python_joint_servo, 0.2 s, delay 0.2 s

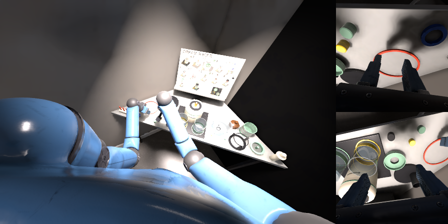R joints -47 30 92 -15 -109 41, 493 151 1005, 32 0 -95, 1 100 0, 94. L joints 23 6 98 13 -85 -33, 531 357 860, 40 -7 -91, 18 98 0, 44. Torso joints 712. Base. Camera 97 24 1625, 53 18 -83, 32 -95 0
right.servo_j([-0.823, 0.520, 1.611, -0.255, -1.895, 0.719])
right.gripper.move(0.094)
left.servo_j([0.410, 0.113, 1.715, 0.230, -1.477, -0.571])
left.gripper.move(0.044)
torso.move(0.712)
base.move(0.000, 0.000, 0.000)

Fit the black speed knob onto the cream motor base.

right.servo_j([-0.835, 0.448, 1.410, -0.241, -1.630, 0.797])
